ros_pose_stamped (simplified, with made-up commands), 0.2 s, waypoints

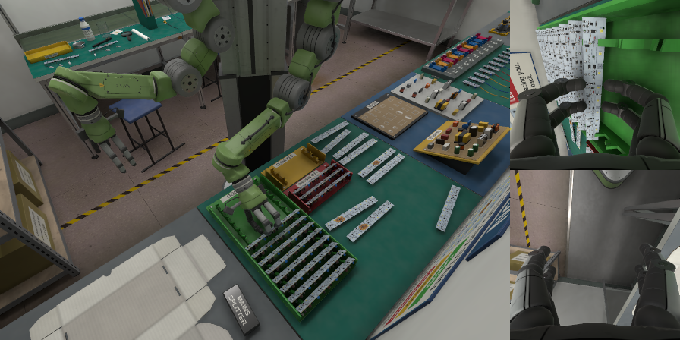R 277 -476 152, 0 0 -100, 67 74 0, 126, tips 18 -74 147, 18 74 147, -18 74 147, -18 -74 147. L 523 3 28, 60 42 -68, -56 -39 -73, 22, tips 18 19 130, 18 -20 131, -18 -20 131, -18 18 131. Base. Camera 914 -38 736, -67 1 -74, 7 100 -4
right_pose: {position: {x: 0.2774, y: -0.4759, z: 0.1522}, orientation: {x: -0.360, y: -0.933, z: 0.000, w: 0.001}}
right_gripper: {position: 0.1261}
right_thumb: {thumb_x: 0.0184, thumb_y: -0.0738, thumb_z: 0.1467}
right_index: {index_x: 0.0184, index_y: 0.0736, index_z: 0.1467}
right_middle: {middle_x: -0.0184, middle_y: 0.0737, middle_z: 0.1467}
right_ring: {ring_x: -0.0184, ring_y: -0.0737, ring_z: 0.1467}
left_pose: {position: {x: 0.5229, y: 0.0026, z: 0.0281}, orientation: {x: -0.813, y: 0.423, z: -0.184, w: 0.355}}
left_gripper: {position: 0.0224}
left_thumb: {thumb_x: 0.0184, thumb_y: 0.0186, thumb_z: 0.1302}
left_index: {index_x: 0.0184, index_y: -0.0198, index_z: 0.1311}
left_middle: {middle_x: -0.0184, middle_y: -0.0198, middle_z: 0.1311}
left_ring: {ring_x: -0.0184, ring_y: 0.0180, ring_z: 0.1306}
base: {forward: 0.0000, left: 0.0000, turn_left: 0.000}

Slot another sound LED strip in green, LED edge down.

right_pose: {position: {x: 0.2775, y: -0.4761, z: 0.1522}, orientation: {x: -0.355, y: -0.935, z: 0.002, w: 0.000}}
left_pose: {position: {x: 0.5040, y: 0.0090, z: 0.0692}, orientation: {x: -0.846, y: 0.370, z: -0.198, w: 0.328}}
left_gripper: {position: 0.0272}
left_thumb: {thumb_x: 0.0184, thumb_y: 0.0215, thumb_z: 0.1302}
left_index: {index_x: 0.0184, index_y: -0.0216, index_z: 0.1305}
left_middle: {middle_x: -0.0184, middle_y: -0.0216, middle_z: 0.1305}
left_ring: {ring_x: -0.0184, ring_y: 0.0211, ring_z: 0.1306}
base: {forward: -0.0001, left: -0.0002, turn_left: 0.000}
